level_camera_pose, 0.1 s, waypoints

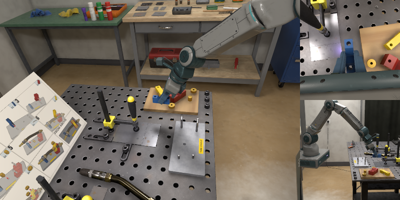R 8 510 646, -49 86 13, 26 0 96, 18. Base. Camera 626, -5 62 78, 100 8 0
R502628411451586513526500596018 B500500500

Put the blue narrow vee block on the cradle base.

R508628392451587509518500598000
